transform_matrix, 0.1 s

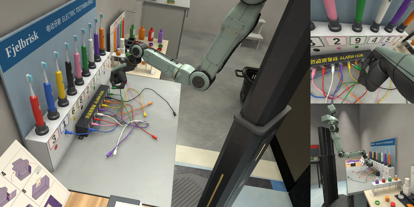R 556 225 128, -26 27 -93, 97 8 -24, 0, tips 22 47 127, 25 66 129, 8 54 76, -13 51 68. Base. Camera -314 815 844, 55 -58 -60, -66 -75 11
matrix: -0.010 0.967 -0.256 0.556 0.959 0.081 0.271 0.225 0.282 -0.243 -0.928 0.128; gripper: 0.000; thumb: 0.022 0.047 0.127; index: 0.025 0.066 0.129; middle: 0.008 0.054 0.076; ring: -0.013 0.051 0.068
base: 0.000 0.000 0.000

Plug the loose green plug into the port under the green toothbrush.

matrix: 0.247 0.950 -0.190 0.571 0.930 -0.178 0.321 0.233 0.271 -0.256 -0.928 0.126; thumb: 0.023 0.054 0.124; index: 0.026 0.059 0.126; middle: 0.008 0.053 0.077
